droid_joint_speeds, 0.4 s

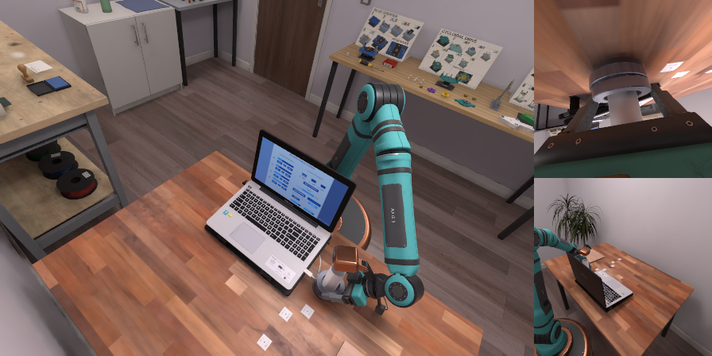R joints -31 5 119 -39 87 137, 554 130 49, -3 -74 -67, 100 -4 1, 91. Base. Camera 1045 27 916, -66 -23 -71, -42 90 11

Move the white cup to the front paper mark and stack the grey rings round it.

[-0.03, 0.00, -0.07, 0.06, 0.08, -0.02, 0.00, 0.000, 0.000, 0.000]
